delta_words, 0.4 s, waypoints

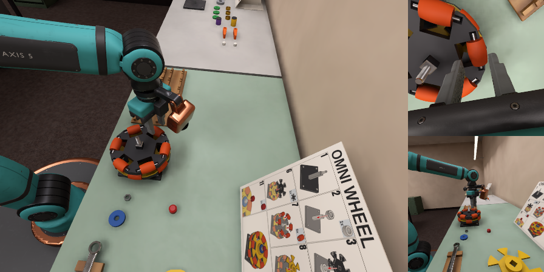R -117 470 389, 0 100 0, 57 0 82, 33. Camera 581, 4 80 60, 100 -5 0

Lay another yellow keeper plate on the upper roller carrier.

R right 18 up 13 near 93 ccw 7
